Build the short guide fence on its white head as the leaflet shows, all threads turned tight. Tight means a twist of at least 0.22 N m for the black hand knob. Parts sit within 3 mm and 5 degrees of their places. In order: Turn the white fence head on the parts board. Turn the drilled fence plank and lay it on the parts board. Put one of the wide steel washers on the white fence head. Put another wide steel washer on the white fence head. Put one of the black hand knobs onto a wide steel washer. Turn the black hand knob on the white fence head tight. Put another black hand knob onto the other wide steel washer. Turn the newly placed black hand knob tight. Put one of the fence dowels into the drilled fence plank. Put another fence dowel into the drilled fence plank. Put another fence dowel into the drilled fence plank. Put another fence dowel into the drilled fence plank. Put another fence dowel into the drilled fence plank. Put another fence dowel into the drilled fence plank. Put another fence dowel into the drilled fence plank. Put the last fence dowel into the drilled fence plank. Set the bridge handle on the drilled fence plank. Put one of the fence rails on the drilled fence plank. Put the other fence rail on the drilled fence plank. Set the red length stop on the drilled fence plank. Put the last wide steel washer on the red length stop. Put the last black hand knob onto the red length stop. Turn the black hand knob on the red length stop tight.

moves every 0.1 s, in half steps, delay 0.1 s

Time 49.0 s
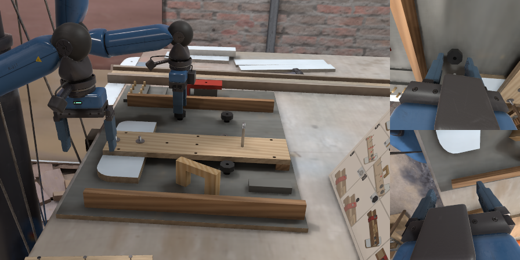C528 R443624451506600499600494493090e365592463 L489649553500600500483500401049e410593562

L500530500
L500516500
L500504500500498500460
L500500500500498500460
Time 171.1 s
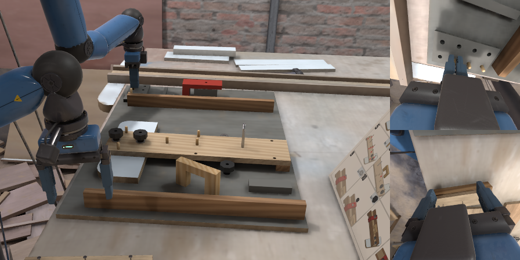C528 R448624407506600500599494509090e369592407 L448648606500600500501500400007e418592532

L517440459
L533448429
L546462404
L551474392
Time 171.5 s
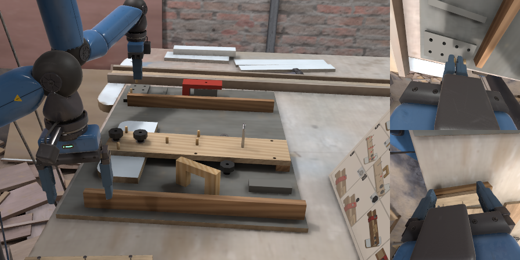C528 R448624407506600500599494509090e369593407 L456636588500600501501501400007e416593523

L552482390
L551490388
L551496388498498499500
L551500388
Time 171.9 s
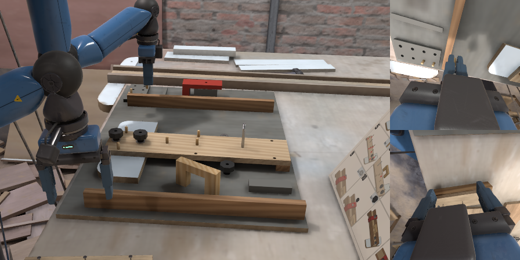C528 R448624407506600500599494509090e369592407 L466634567500600501502501400007e411594512

L553500387
L553500387
L553500387
L553500387
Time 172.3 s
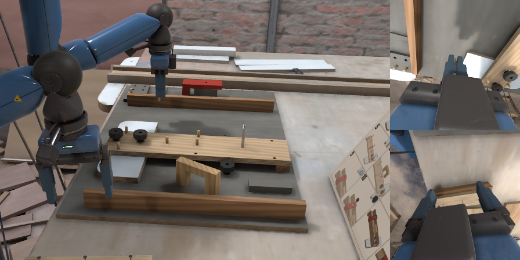C528 R448624407506600500599494509090e369592407 L477634542500600501502501400007e407594510

L553500387
L553500387
L553500387
L553500387
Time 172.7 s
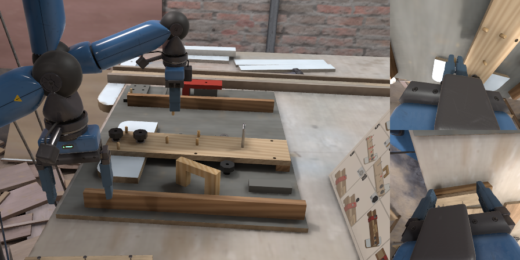C528 R448624407506600500599494509090e369592407 L489633517500600501502501400007e411594512

L553502387
L552510390498498501500
L549518399
L537522422
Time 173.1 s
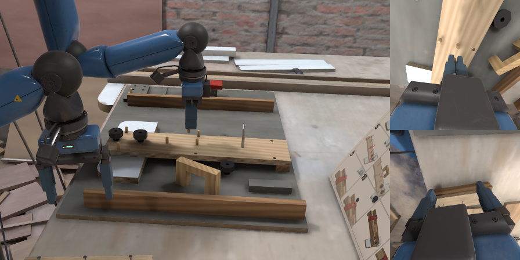C528 R448624407506600500599494509090e369592407 L500636494499600501503501400007e424593509

L523520447
L511512474
L504504493
hold
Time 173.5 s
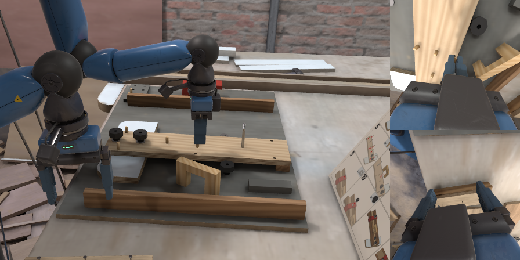C528 R448624407506600500599494509090e369592407 L503639486500600500503500400007e427592507

hold
L496510501
L492520502
L494518502
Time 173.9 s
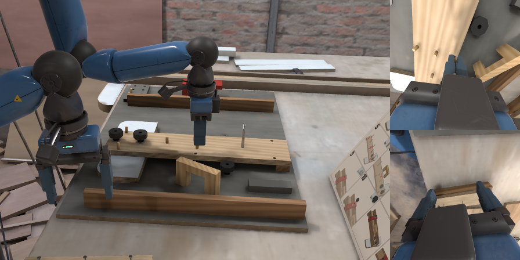C528 R448624407506600500599494509090e369592407 L502641487499600500503500400007e426593508

L498512501
L500510500
L500510500
L500508500
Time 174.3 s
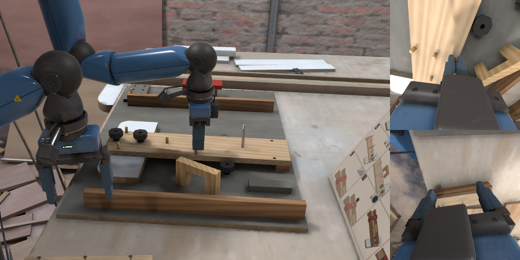C528 R448624407506600500599494509090e369592407 L502643487500600500503500400007e426593508

L500508500
hold
hold
hold
L500504500
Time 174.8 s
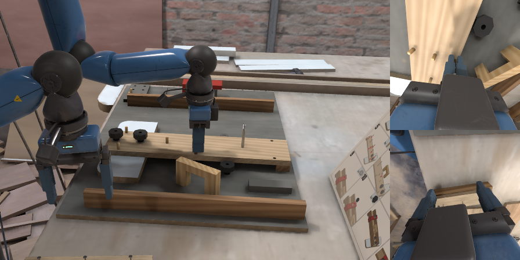C528 R448624407506600500599494509090e369592407 L502645487500600500503500400007e425593508

L500510500500500500513
hold
hold
L501502502
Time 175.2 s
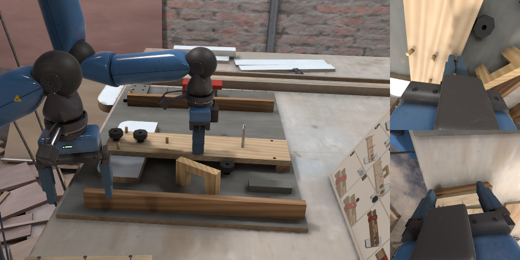C528 R448624407506600500599494509090e369592407 L502646487499600500503500400018e425593508

hold
hold
L499496498
L499482498
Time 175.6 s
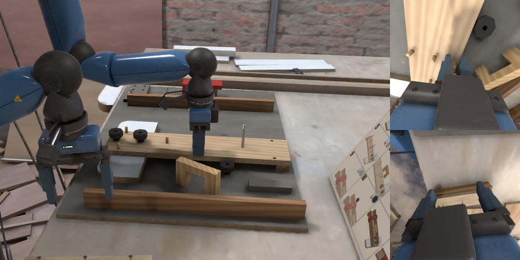C528 R448624407506600500599494509090e369592407 L502646487499600500503500400020e425593508

L497468505
L485462527
L473464554
L458480582
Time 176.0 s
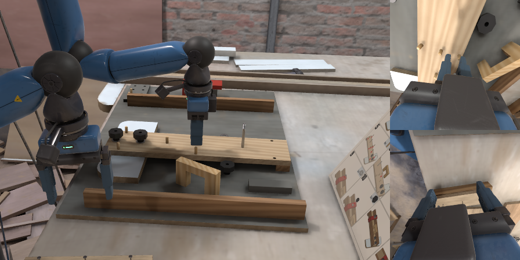C528 R448624407506600500599494509090e369592407 L499638493500600500503500400020e422593509

L448494602
L444502609
L444504609
L446504609502502499500
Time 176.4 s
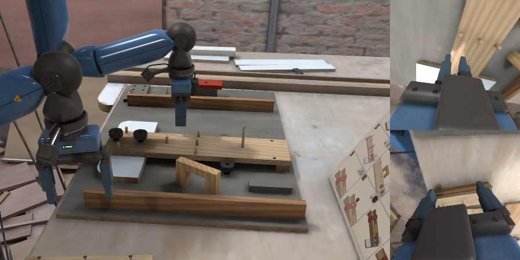C528 R448624407506600500599494509090e369592407 L487638516500600499503499400020e409594512

L446504609
L444506611
L444506611
L446504609
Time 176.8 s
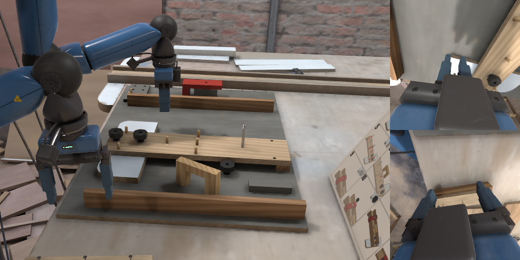C528 R448624407506600500599494509090e369592407 L475639541500600499502499400020e403594509

L444504611
L444504611
L446504611
L447504613
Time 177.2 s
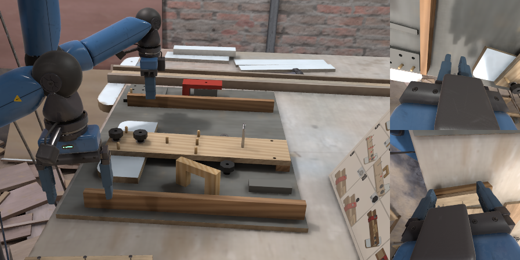C528 R448624407506600500599494509090e369592407 L463639565501600499502499400020e408594509

L444506611
L444508611
L446512609
L456528587
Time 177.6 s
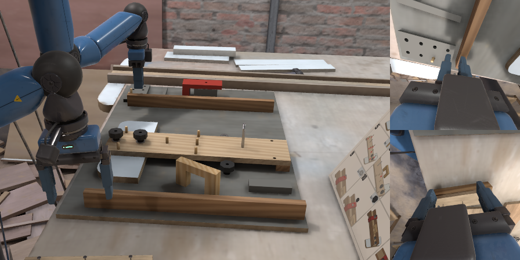C528 R448624407506600500599494509090e369592407 L451641589501600499502499400020e414594519

L469544562502502501500
L485544534
L495536512
L501520502
